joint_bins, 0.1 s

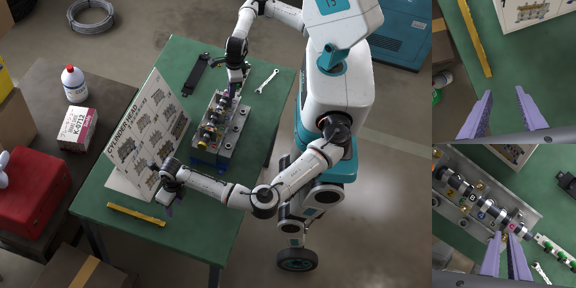R joints 84 35 -80 115 -91 98 -113, 385 -113 981, -1 0 -100, 23 -97 0, 12. L joints 83 50 -85 71 86 -88 -5, 550 375 921, -1 -1 -100, -43 -90 1, 45. Torso joints 396. Base. Camera 401 1168 2517, 1 -56 -83, -100 -8 4

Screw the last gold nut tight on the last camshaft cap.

129 128 127 128 128 127 173 0 128 128 128 128 128 128 128 89 128 128 128 128
